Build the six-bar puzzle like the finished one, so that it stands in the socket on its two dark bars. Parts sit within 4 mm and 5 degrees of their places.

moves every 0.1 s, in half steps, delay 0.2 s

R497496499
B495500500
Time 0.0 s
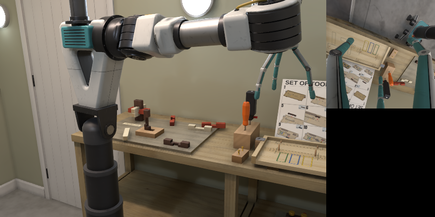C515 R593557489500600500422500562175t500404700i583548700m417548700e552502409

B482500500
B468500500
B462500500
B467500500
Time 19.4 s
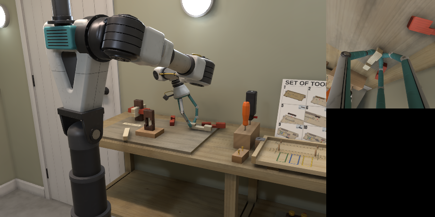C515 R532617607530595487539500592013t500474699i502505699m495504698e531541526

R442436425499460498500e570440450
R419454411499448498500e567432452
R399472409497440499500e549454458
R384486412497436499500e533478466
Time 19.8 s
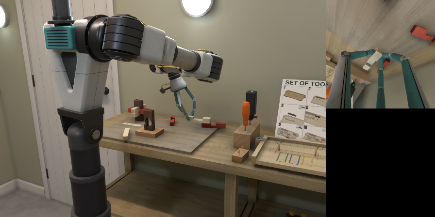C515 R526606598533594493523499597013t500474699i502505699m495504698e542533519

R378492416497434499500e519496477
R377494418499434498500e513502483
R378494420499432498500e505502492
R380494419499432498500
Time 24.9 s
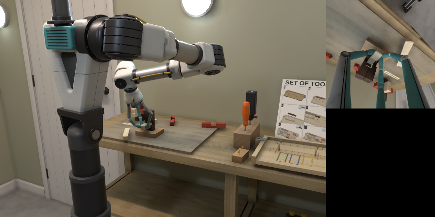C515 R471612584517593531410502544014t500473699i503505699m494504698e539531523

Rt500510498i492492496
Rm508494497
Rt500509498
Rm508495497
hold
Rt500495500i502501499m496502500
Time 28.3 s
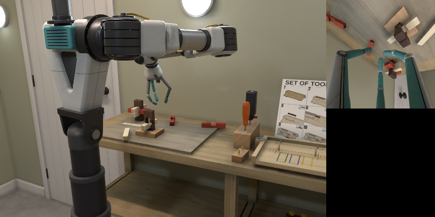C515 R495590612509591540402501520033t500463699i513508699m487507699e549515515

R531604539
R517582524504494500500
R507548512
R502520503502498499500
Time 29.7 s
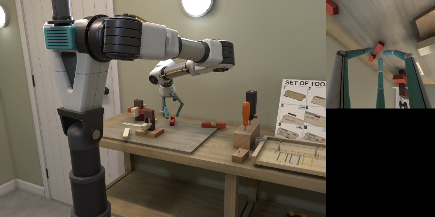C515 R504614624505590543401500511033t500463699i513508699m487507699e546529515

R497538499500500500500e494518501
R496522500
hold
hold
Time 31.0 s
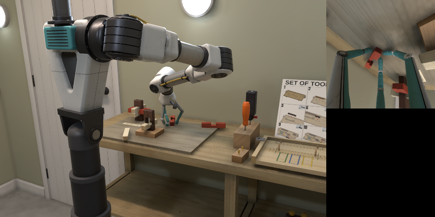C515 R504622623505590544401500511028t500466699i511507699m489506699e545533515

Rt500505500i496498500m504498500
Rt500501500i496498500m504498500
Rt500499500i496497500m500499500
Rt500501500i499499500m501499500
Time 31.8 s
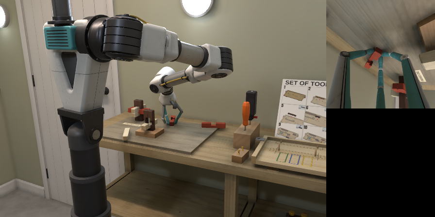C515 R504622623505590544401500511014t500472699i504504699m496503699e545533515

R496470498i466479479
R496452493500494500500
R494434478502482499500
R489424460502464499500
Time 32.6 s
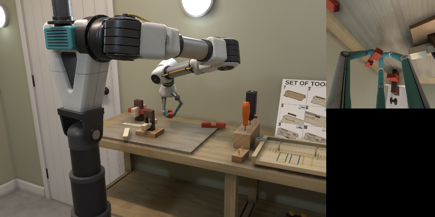C515 R502607616495589545401500488012t500473698i503504699m496503699e554521505

R471424396502406503500
R467430401502408503500
R466440415502418503500
R466456437501432502500
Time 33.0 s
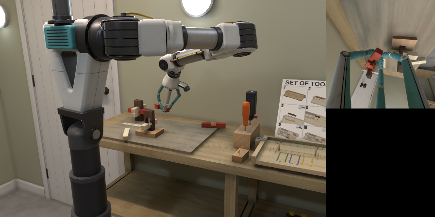C515 R497595598472588538420500440012t500473698i503504699m496504699e560508492

R467474462499454503500
R475490482498474501500
hold
R492500498
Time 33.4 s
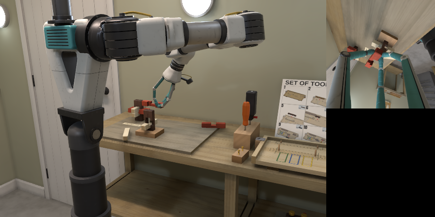C515 R491588587459587526447500415012t500473698i503504699m496503699e561505489

hold
hold
R496498500
hold
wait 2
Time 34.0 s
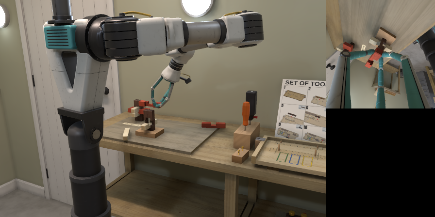C515 R489588587458587524449500414012t500473698i503504699m496503699e561505490

R497502499500496500500
R498508501
R498514501500494500500
R498518501500494500500
R497520499e499508503
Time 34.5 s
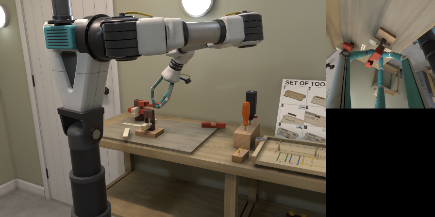C515 R489589587458587524451500413012t500473698i503504699m496503699e561506490

R497524499e500512500
R496534500e502514499
R494546499e500526500
R494554499e500528500
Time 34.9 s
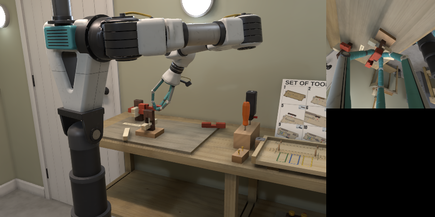C515 R490593587457587523453500412012t500473698i503504699m496503699e561508491

R497556499e498530504
R497552499e498528504
R497544499e498528501
R497534499e498520501
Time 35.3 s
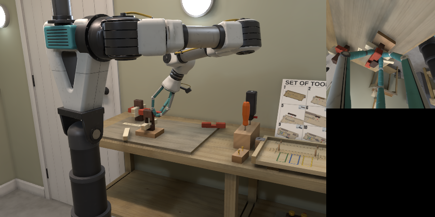C515 R489602587457587522453499412012t500473698i503504699m496503699e560512492

R497528499
R497520499
R496516500
hold
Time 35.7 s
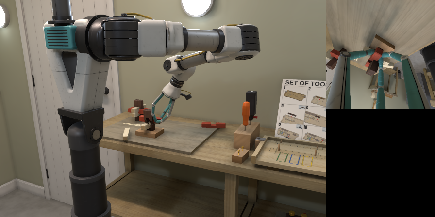C515 R489608587457587522453499412012t500473698i503504699m496503699e560515493

R497504499
hold
hold
hold
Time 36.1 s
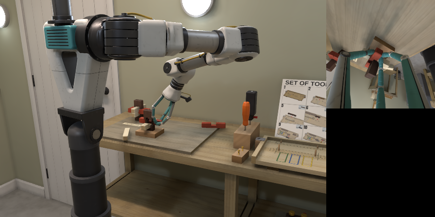C515 R489610587457587523453500412012t500473698i503504699m496504699e560516493

hold
hold
Rt500487500i510504501m490504501
hold
Rt500486500
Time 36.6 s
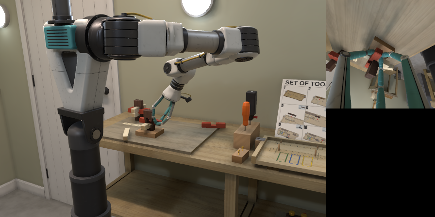C515 R490610587457587523453500412012t500473698i503504699m496503699e560516493

Rt500494501
Rt500501501
Rt500504501
hold
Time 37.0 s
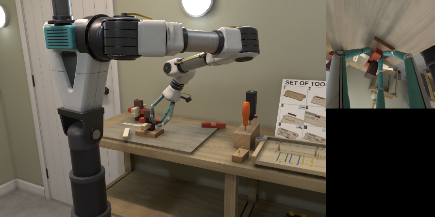C515 R489610587457587523453500412035t500458699i513508699m487507699e560516493

hold
hold
R501494497
R505488492
R516472488500504500500
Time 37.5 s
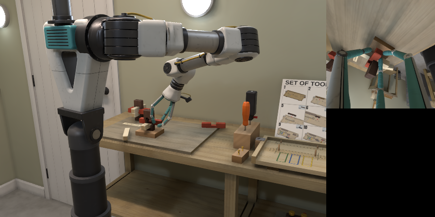C515 R490610587457587523453500412033t500462699i513508699m487507699e560516493

R527460483500508500500
R539456488499524498500
R546462495498542497500
R553478510497564495500
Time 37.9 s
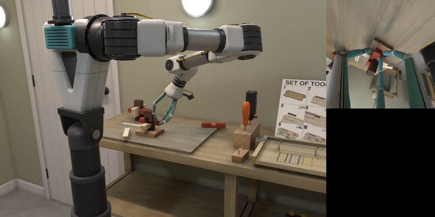C515 R494605585458587525448500414033t500462699i513508699m487507699e561513488

R553494521494582494500
R553504529494592494500e500516493
R552508534492598495500e497524507
R553508536492600495500e491526524
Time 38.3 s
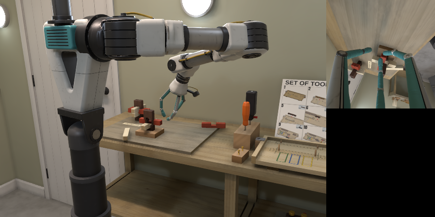C515 R504603588474589536418499443033t500462699i513508699m487507699e563513483

R552508538492600498500
R553506540492600498500
R553508540492600498500
R553508540491600501500
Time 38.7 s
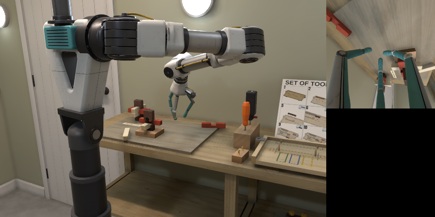C515 R515605595498592540400499496033t500462699i513508699m487507699e561518488

R554508542491600501500e470518570
R557508543492600502500e467514572
R557508543493600504500e464512574
R558506544493600504500e460514572
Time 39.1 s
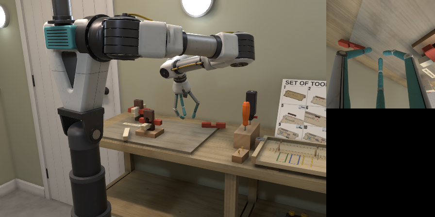C515 R526607601518594530414500551033t500462699i513508699m487507699e556521500

R560508543494598506500e455518572
R560506543495598508500e453516572
R560508543497598507500e449516569
R557508540498594508500e448512568
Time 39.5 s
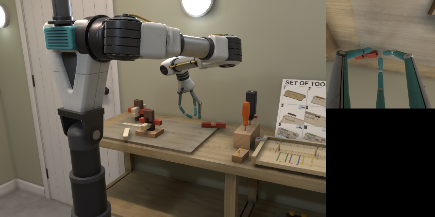C515 R538608607527596513456500590033t500462699i513508699m487507699e549524513

R555508536499588506500
R546504528500570504500
R531502521501552502500
R516498511501530502500
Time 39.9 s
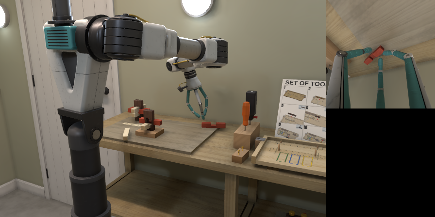C515 R547610613525597498506501600033t500462699i513508699m487507699e540526524

hold
hold
R497498499
hold
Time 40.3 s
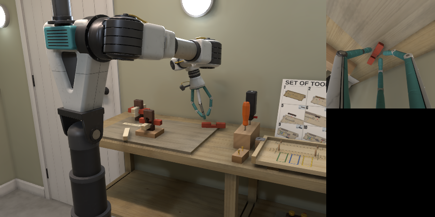C515 R550610614523597495519501598033t500462699i513508699m487507699e537526526

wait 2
R497510499
R498524501502498499500
R498542501
R498550501
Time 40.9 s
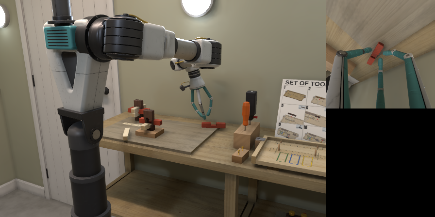C515 R550612614524597495519500598033t500462699i513508699m487507699e537527526

R500546500
R497536499
R497522499
hold
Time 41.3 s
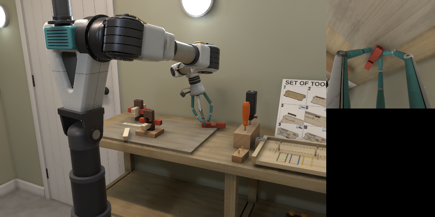C515 R550620614524597496518500598033t500462699i513508699m487507699e535532527

hold
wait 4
Rt500505500i496498500m504498500
hold
Rt500505500i496497500m504498500
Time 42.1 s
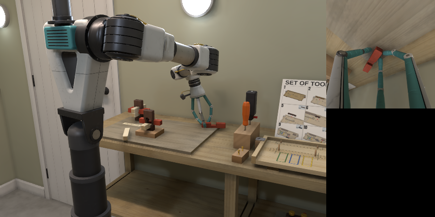C515 R550622614524597496518500598033t500462699i513508699m487507699e535532527

Rt500505500i496497500m504498500
Rt500505500i496497500m504498500
Rt500505500i496498500m504498500
Rt500499500i495497500m504497500
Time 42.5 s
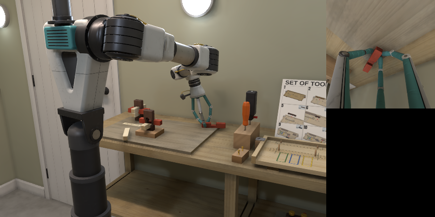C515 R550622614524597496518500598020t500469700i508504700m492504700e535532527

Rt500506499i493495497m507495497
Rt500519495i479487489m520488490
Rt500530490i468481480m532482480
R497492499t500531489i465479478m535480478
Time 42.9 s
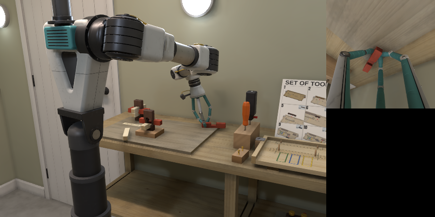C515 R550622614524597496518500598015t500470700i504503700m495503700e535532527

R497486499t500531489m535479478
R496468498500498500500t500530490
R494454494500494500500
R488446484499480498500e530470479
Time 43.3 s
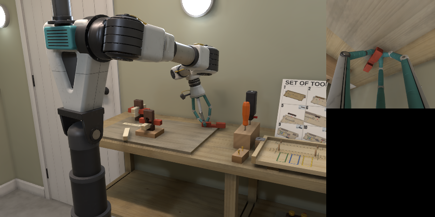C515 R550621614524597496518500598012t500473698i503504699m496503699e535532527

R482448471499462498500e546468460
R473462456499440498500e560472437
R468476444501422497500e567480419
R463488436501410497500e566484410
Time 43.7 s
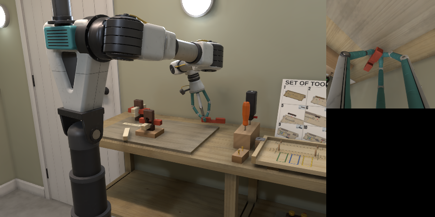C515 R548613612525597499505500600012t500473698i503504699m496503699e542527520

R461492433501404497500
R460492431499402498500
R461492433500402500500
R462492434500404500500
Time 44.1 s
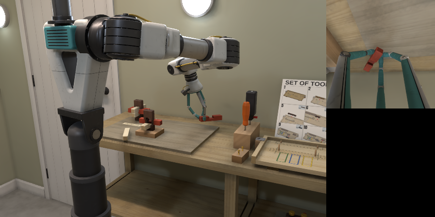C515 R543611603524596512455500589012t500473698i503504699m496503699e553524505

R462494434500404500500e539482410
R463494436502404499500e534478413
R465494435502402499500
R465492435502402499500
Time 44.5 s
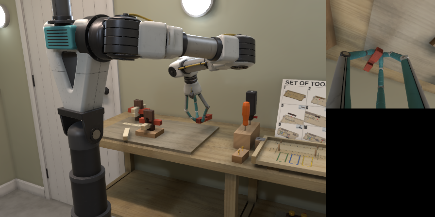C515 R536610592514596524414500551012t500473698i503504699m496503699e560521490

R466492437502402499500
R464494438501402502500
R465494439501402502500
R465494439501402502500e509476450
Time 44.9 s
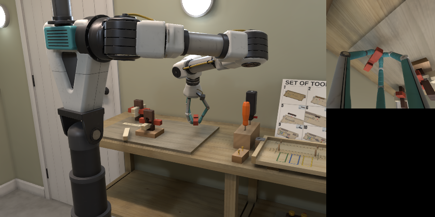C515 R530609582499596529400500497012t500473698i503504699m496503699e564518477

R463494440503402501500e507476458
R464494445503404501500e505474471
R461496449501410502500
R459498464501426502500
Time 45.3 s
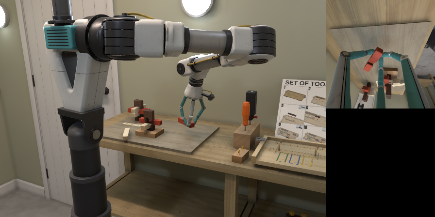C515 R523609571483595525417500444012t500473698i503504699m496503699e565514470

R460500480501444502500
R462502495500466500500
R470504504500482500500
hold
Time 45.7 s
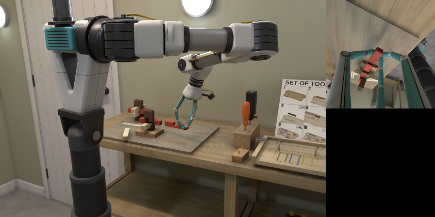C515 R516609565474595517446500416012t500473698i503504699m496503699e565513471

hold
R496498500
hold
hold
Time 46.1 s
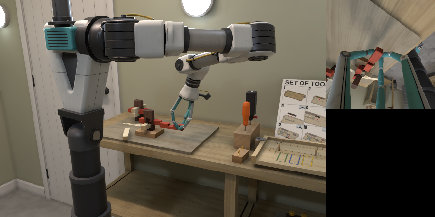C515 R514609566473595515451500413012t500473698i503504699m496503699e565514473

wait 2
R490498504
R482498509498498501500
R468498517
R460498522
R455498526
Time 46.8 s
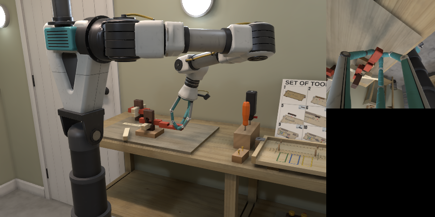C515 R512609567473595514451499413012t500473698i503504699m496503699e564514475

R455498523
R463498520
R470498516
R473498514
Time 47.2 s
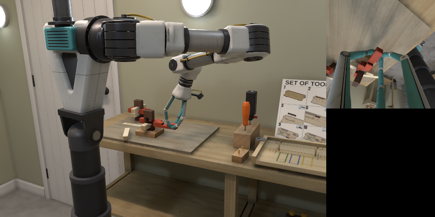C515 R505610571472595514451499413012t500473698i503504699m496503699e563515482

R475498513e496496517
R473498514
R470498516
R467498516
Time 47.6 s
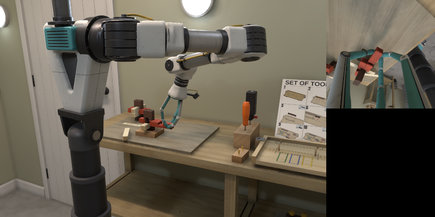C515 R501610573472595514451499413012t500473698i503504699m496503699e562515486

R466498517
R464498518
R464498518500502500500
R469498514
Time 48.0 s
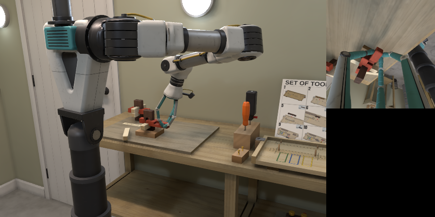C515 R496610576472595514451499413012t500473698i503504699m496503699e561515490

R477498512
R485498507
Ri465478478
hold
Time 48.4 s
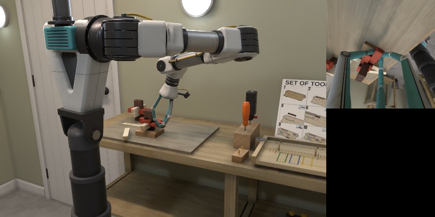C515 R492610578473595514451499413012t500473698i503504699m496504699e559516494

hold
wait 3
Rt500487500i510504500m490504501
hold
Rt500486500
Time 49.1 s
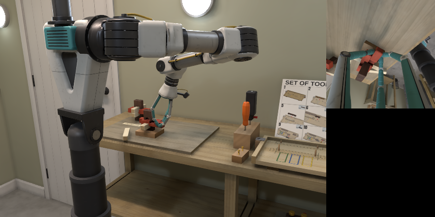C515 R492610579472595514451499413014t500471698i504503699m496503699e559516494

Rt500494501
Rt500501501
Rt500504501
hold
